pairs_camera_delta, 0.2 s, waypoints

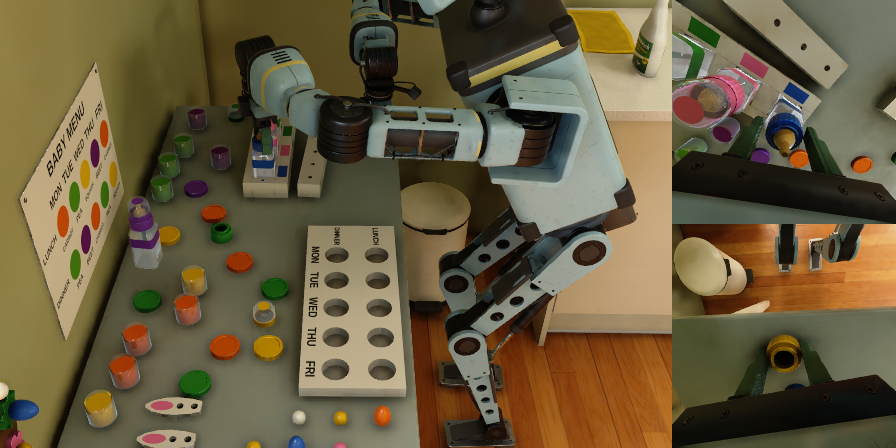R 102 -209 1895, 0 78 63, 16 62 -77, 44. L -162 -182 1703, 0 78 63, 32 60 -74, 57. Base. Camera 1050, 0 -78 -63

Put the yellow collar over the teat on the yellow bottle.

R: position x=+0 y=+0 z=+0 grip=-10 | L: position x=+0 y=+0 z=+0 rotation rx=+0.0 ry=-20.6 rz=-16.7 | base forward=+0 left=+0 turn_left=+0.0
